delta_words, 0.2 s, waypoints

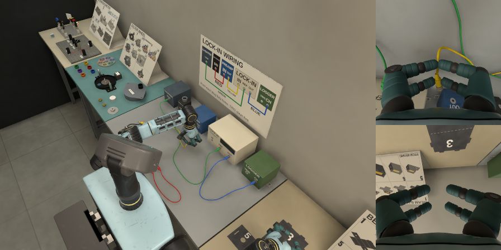R 373 999 387, 72 57 39, -48 0 88, 24, tips 19 -20 109, 19 20 109, -19 19 109, -19 -20 109. L 13 1143 971, 2 100 1, -75 0 66, 0, tips 19 6 109, 19 -8 109, -19 -13 109, -19 12 108. Base. Camera 1194, 0 72 70, 100 0 0

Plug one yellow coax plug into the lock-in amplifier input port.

R right 0 tipaway 0 open 1t500500500i500500500m500501500r500500500 L right 53 down 5 near 17 cw 19t500498498i500504497m500504498r500496498 B500500500
